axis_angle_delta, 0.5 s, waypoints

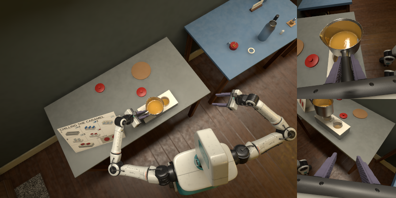R 433 -251 264, 42 52 -75, 78 -63 0, 64. L 489 253 186, 24 -64 -73, -94 -35 1, 27. Base. Camera 84 215 1630, 33 -1 -94, -25 -97 -8

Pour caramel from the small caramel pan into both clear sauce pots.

right position: 0.0 0.0 0.0; rotation: 0.33 -0.28 -0.90 0.4
left position: -0.1 0.0 0.2; rotation: -0.77 -0.50 -0.40 0.5; gripper: 0.0
base: 0.2 0.0 -0.4
